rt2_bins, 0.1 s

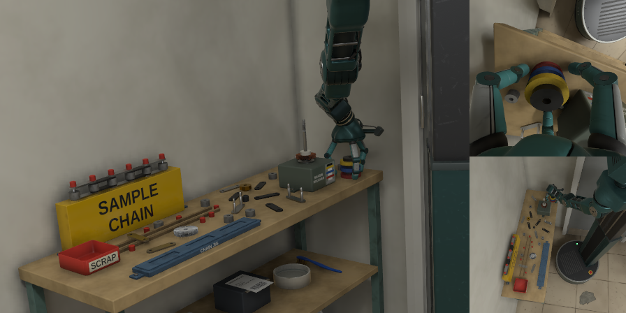R 143 -533 18, 0 0 -100, 63 78 0, 75, tips 0 -44 152, 41 23 153, -41 23 153. Base. Camera -13 1513 571, 23 -94 -23, -97 -22 -8

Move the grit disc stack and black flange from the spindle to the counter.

0 128 128 137 128 128 128 137 128 130 128 126 127 127 130 127 127 128 128 128
